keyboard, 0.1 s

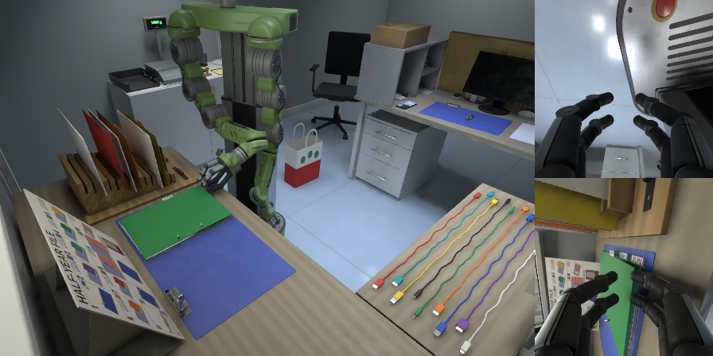R -218 673 982, -73 42 -54, 24 90 37, 17, tips 18 -16 147, 18 17 146, -18 15 146, -18 -15 146. L 34 1172 1344, 26 94 24, -71 2 70, 29, tips 18 23 146, 18 -22 147, -18 -22 147, -18 22 147. Base. Camera 1576, 1 55 84, 100 -1 0

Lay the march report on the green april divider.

R> d5 r1 w4 x1
